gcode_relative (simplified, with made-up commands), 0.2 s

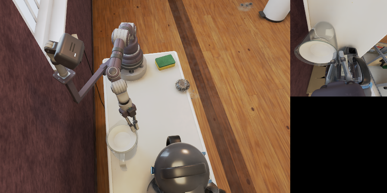R 271 -304 155, 39 -14 -91, 26 96 -3, 3. Camera 487 -529 884, -31 42 -85, 80 60 0

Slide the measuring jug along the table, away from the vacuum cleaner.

G91 G1 X-2.9 Y19.0 Z-0.2 A0.0 B0.0 C0.0 S0.0
